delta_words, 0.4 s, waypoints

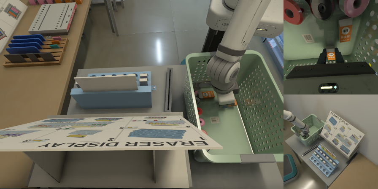R 282 594 298, 35 94 0, 2 0 100, 26. Camera 1427, -6 86 50, 100 7 0

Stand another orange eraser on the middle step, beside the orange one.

R left 74 up 142 away 14 tipnear 6 ccw 7 tipleft 21 close 26
